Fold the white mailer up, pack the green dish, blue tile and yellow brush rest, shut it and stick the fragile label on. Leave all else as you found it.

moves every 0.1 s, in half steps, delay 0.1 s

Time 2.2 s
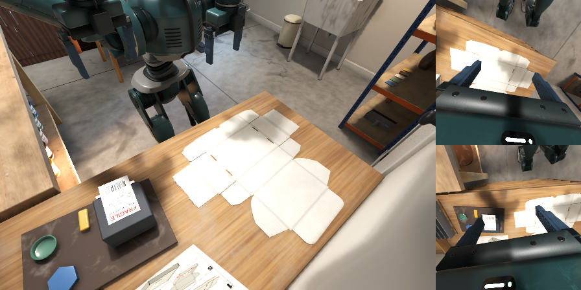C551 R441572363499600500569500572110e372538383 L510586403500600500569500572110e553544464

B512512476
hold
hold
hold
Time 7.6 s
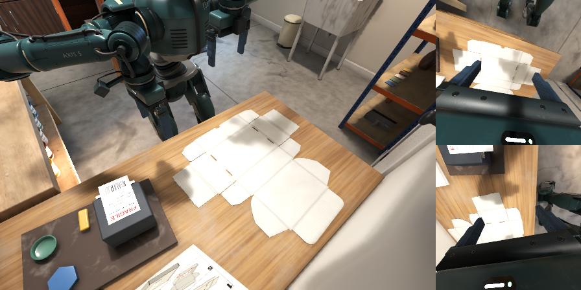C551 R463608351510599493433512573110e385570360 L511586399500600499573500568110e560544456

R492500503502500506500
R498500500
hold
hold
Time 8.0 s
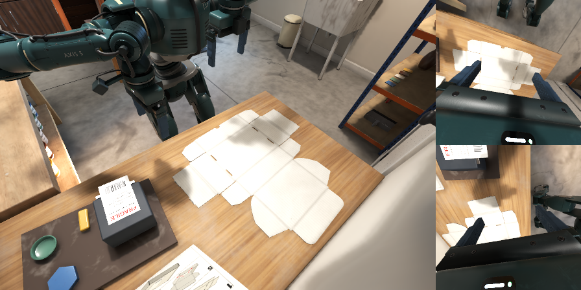C551 R461608352505600495433507573110e386569360 L511586399500600499573500568110e560544456

R513504491500512498492 L515510493500490502494
R529508480500526498481 L531520484500478504486
R536510475502532498500 L542526477500470506500
R538512473502534496481e531482488 L546526474500466506490
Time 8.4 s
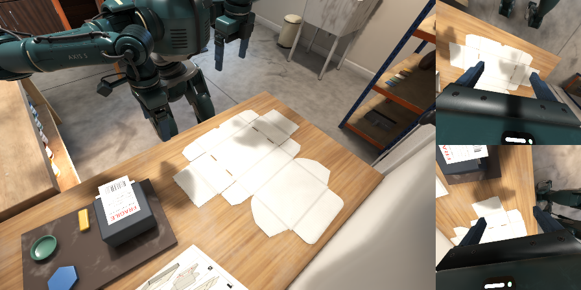C551 R465610349505600495443507582096e388568358 L516589397498600500565502576096e561545456

R538512473502536496500e531482488 L548528474500464506500
R538510473502536496489e531486488 L548528474500462506493
R538512475500536496500 L546528474498462506500
R536512475500536494489 L544528475498464506492
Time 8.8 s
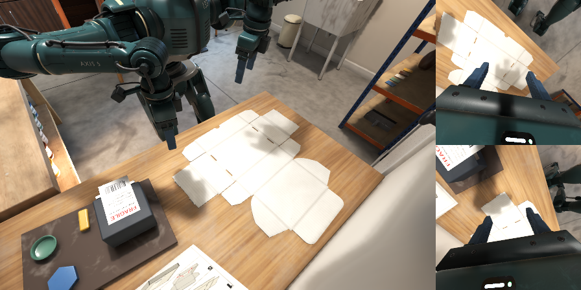C551 R473612343506600495468507594072e396565355 L527596391493600499541504591081e565549458

R536510473502536494500 L544526475500464506500
R536510473502536496490 L544528475500464506493
R536510475500536496500 L544528475500464506500
R534510475500536496490 L544526475500464506493
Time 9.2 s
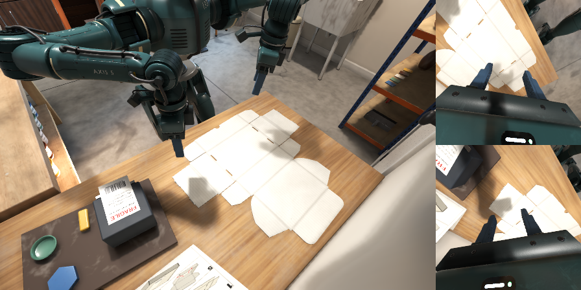C551 R482614337508600494496506600053e403563353 L536602386489599497514505599065e568554458

R534510475502536496500e534490493 L544526475498464506500
R536510475502534496490 L544526475498464506492
R536510475500536496500 L546526474500464506500
R534512475500536496489 L546528474500464506493
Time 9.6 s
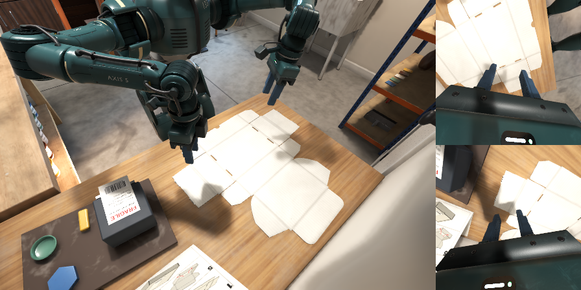C551 R490617331508599493523505597034e411562351 L547608381486599493486505599050e570558458

R536512473502536494500 L546528472500464506500
R536512473502536494488 L548526472500464506492
R536510475500536496500 L548528472498464506500
R538514475500536496485e544496499 L546530472498464506489
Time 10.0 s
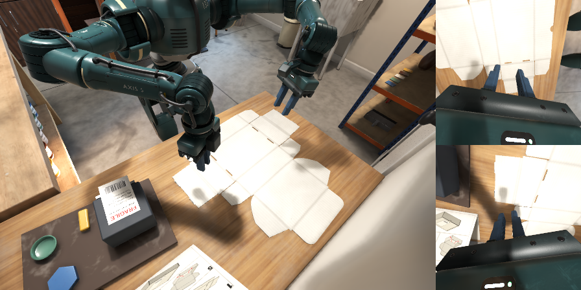C551 R497619325509599491550503587013e420562350 L557614375483598489458503591035e570563456

R540524473502534496500 L548536472500464506500
R536536473502532496500 L548548472500466506500
R527564480500524498500 L537570479500474504500
R517582489500516498500 L521586486498484502500
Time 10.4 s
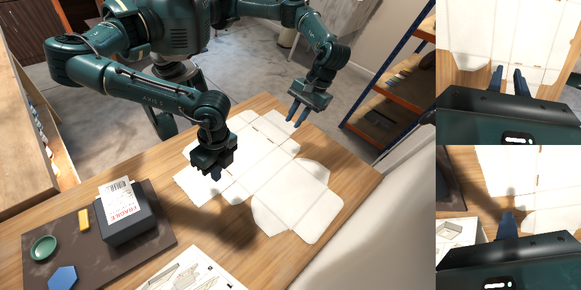C551 R506626319509599490570500571000e430563349 L568624369482597485436500577024e569569453

R506574496 L510576493
R500554498e504518498 L504554498
R498528500 L500526500
L500508502
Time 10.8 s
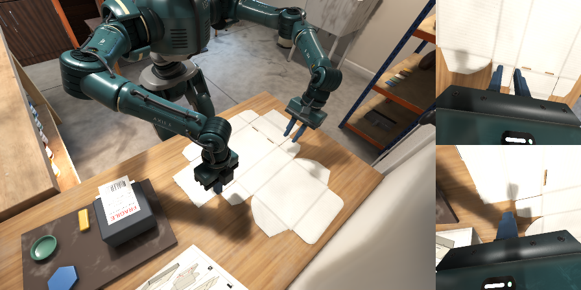C551 R507640318509599490574500567000e434570348 L570639368482597483433500574024e569578451

hold
hold
R502516498
R504534498
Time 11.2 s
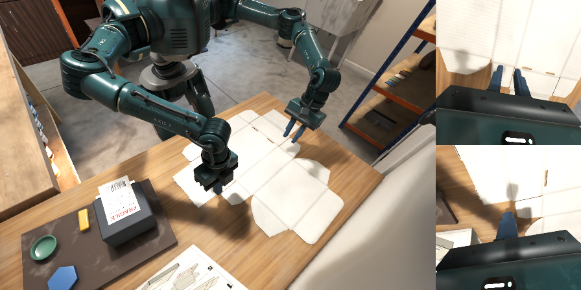C551 R507641318509599490574500567000e434570348 L570639368482597483433500574024e569578451

R502544498500502500500
R502544496
R502538498
R502528500
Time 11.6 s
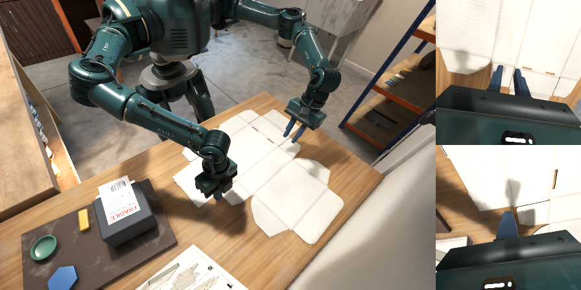C551 R507650317509599490574500567000e435575348 L570639368482597483433500574024e569578451

R500516500
hold
hold
hold
R511498509
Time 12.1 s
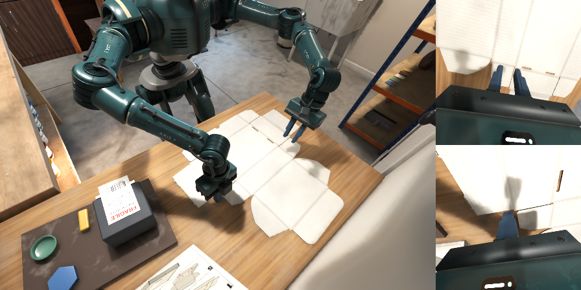C551 R508653317509599490574500567000e436577348 L570639368482597483433500574024e569578451

R521496518e518492503
R530496524e526492504
R536498527e529496506
R538500529e531500506
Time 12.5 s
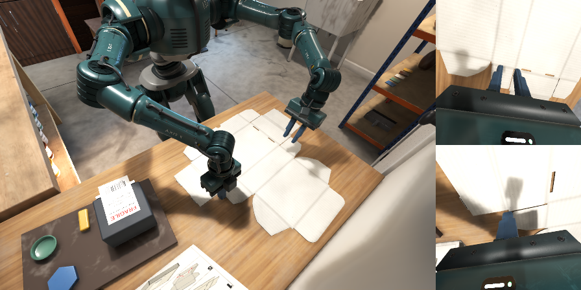C551 R512653321509599490575500567000e440575348 L570639368482597483433500574024e569578451

R540498529e533498508
R540500529
R538498529
R532488526
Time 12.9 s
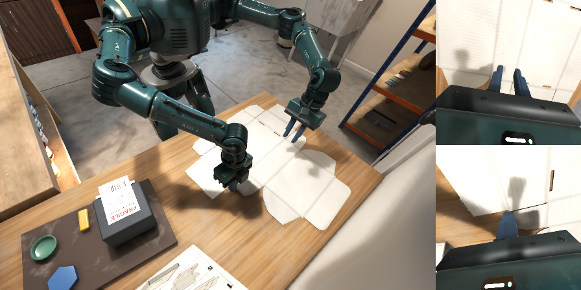C551 R520653327509599490575500567000e447575350 L570639368482597483433500574024e569578451

R524476520500498500510
R512456521500492500507
R500442526500484500510
R495454538498474502500e488466501
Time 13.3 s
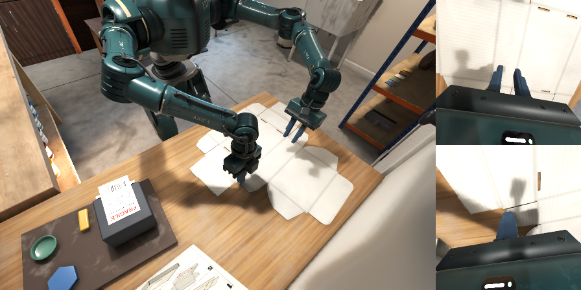C551 R526647332509599490573500569000e450573351 L570639368482597483433500574024e569578451

R496480550498466504516
R500492554498462504500
R500492554498464504506
R500490554500464504500
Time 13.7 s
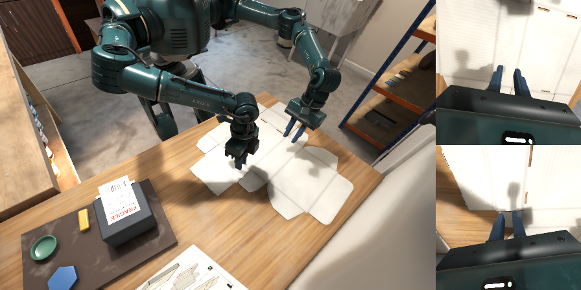C551 R525640342509599491554503584017e448568351 L570639368482597483433500574024e569578451

R500490554500464504506
R500492552498464504500
R500492552498464504506
R498492552500464504500e508488505
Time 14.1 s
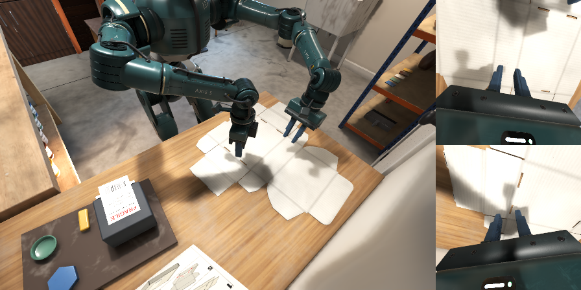C551 R525638354509599492529505596029e448566352 L570639368482597483433500574024e569578451

R498492550500464504506e508488505
R500492550498462504500e510492505
R500492550498464504506e515492507
R500494552498464504500e515492507
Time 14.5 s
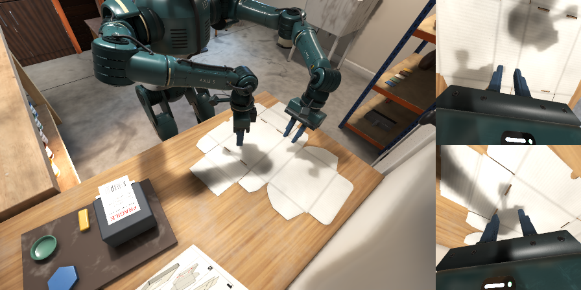C551 R525637366508599493500507600042e450564353 L570639368482597483433500574024e569578451

R500492552498464504506e515492507
R500492552500464504500e517492509
R500492554500464504507
R498492554498464504500
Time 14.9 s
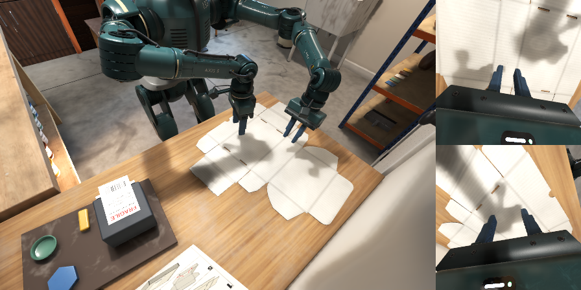C551 R524635378507600494472507596054e454562355 L570639368482597483433500574024e569578451

R498490554498464504507
R500492558498464504500
R505496564500464504500
R516510575500472502500
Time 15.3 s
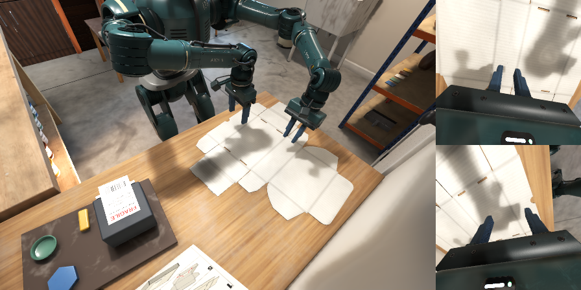C551 R524633390505600494446508584068e459561357 L570639368482597483433500574024e569578451

R524522582500482502500e563504535
R525524568500490500500
R520520547500498500503
R510512523
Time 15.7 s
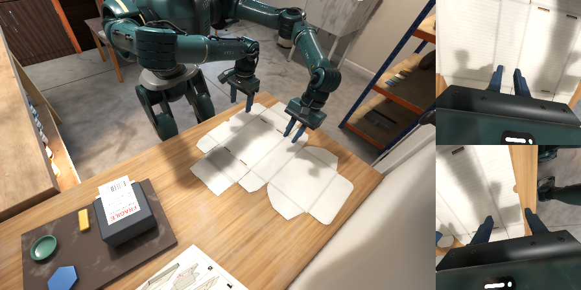C551 R529637406505600495433507574068e471562364 L570639368482597483433500574024e569578451

hold
hold
hold
hold
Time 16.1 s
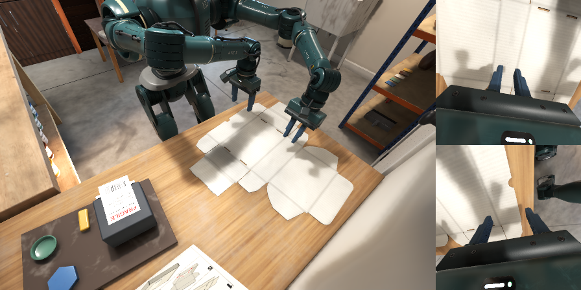C551 R530638409504600495434507575071e473563366 L570639368482597483433500574024e569578451

hold
R496516496500498500500 L500514496500498500500
R491532493500496500500 L501528492500496500500
R487550489500494500500 L501546490500496500500
R485558487500494500500 L501556488500494500500
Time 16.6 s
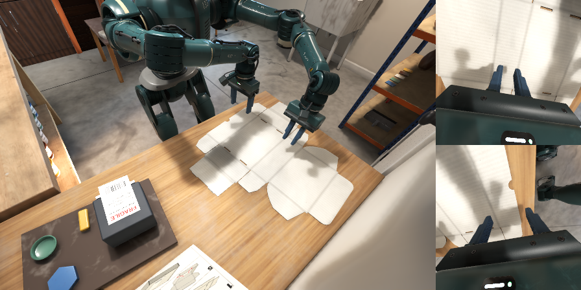C551 R529642408504600495433507574071e473565365 L570642367482597483432500573024e569580450

R489552491500496500500 L501552490
R498538494 L501540492500498500500
R505522492e502508500 L500530498500498500500
R511512487e502500502 L500524500
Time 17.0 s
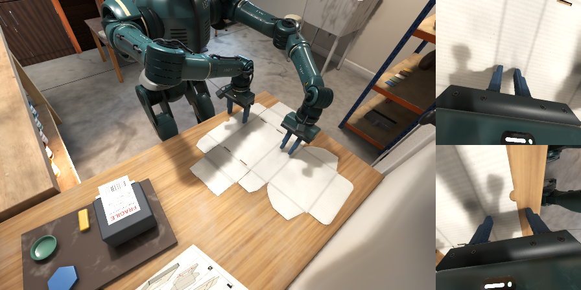C551 R527653406505600495430507571071e473571363 L570653365483597483430500571024e566586447

R517510481 L500516500
R522508474498500498500
R518508479
hold
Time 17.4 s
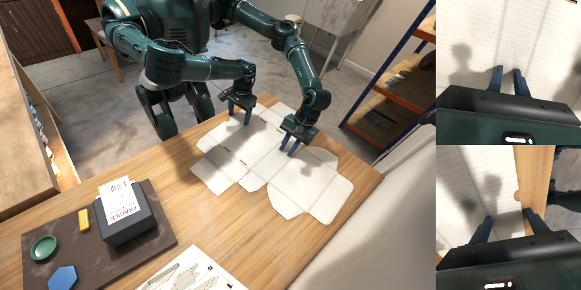C551 R529653404503600497430505571072e473571363 L570654365483597482429501570024e565587447

L500516500
hold
hold
R509504489 L500520500
R509502489 L500524500
